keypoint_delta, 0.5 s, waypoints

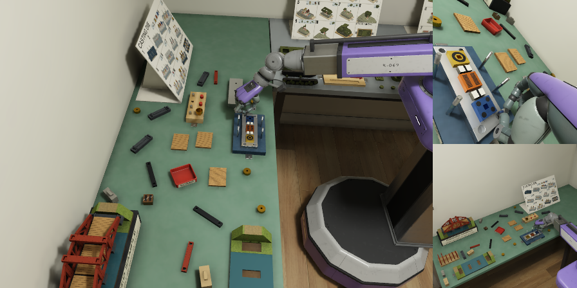R 131 934 987, 0 100 0, -92 0 -40, 0, tips 18 37 104, 20 57 104, 6 34 79, -8 30 71, -17 31 64. Base. Camera 975, 1 75 66, 100 -2 0

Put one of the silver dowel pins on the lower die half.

R498505502507500502499501498t501502498i500498499m500500500r500500499l501500501 B500500500
